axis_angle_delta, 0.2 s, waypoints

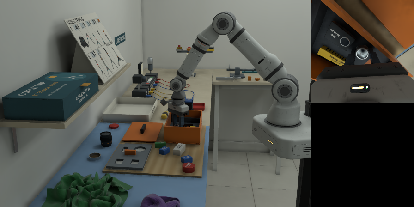R 499 -244 44, 0 0 -100, 44 -90 0, 40. Base. Camera 923 1564 743, -16 -94 -29, -98 17 -2

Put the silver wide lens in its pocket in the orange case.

position: 0.0 0.0 0.2; rotation: 0.04 -0.53 0.85 0.3; gripper: 5.0
base: 0.0 0.0 0.0
